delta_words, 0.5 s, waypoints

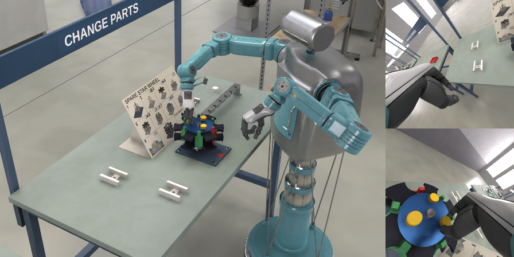R -2 1186 1923, -1 100 0, -1 0 -100, 12, tips 15 27 124, 15 63 125, 6 45 62. L 225 1001 1516, 0 100 0, 97 0 26, 6, tips 15 -32 124, 16 -62 125, 6 -44 74. Base. Camera 1348, 1 54 84, 100 -1 0

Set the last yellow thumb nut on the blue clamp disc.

R right 1 cw 19 close 12t502523493i504477491m500500500 L away 1 tipaway 0 open 1t500500500i500500500m500500499 B500500500
